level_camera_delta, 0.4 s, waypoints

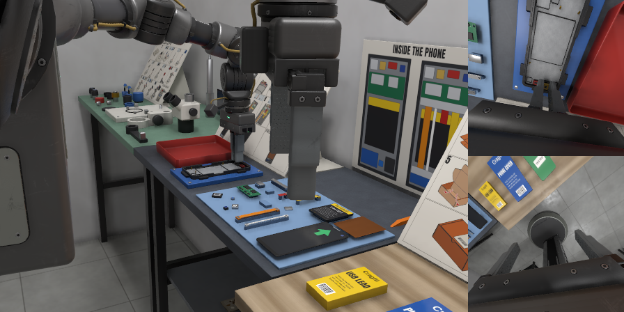R 50 127 389, 0 100 0, 4 0 -100, 110. L 13 369 1158, 2 100 -4, -46 5 89, 11. Base. Camera 1188, 0 30 95, 100 -1 0

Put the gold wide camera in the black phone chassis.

R500500500 L500507500500500500499 B500500500
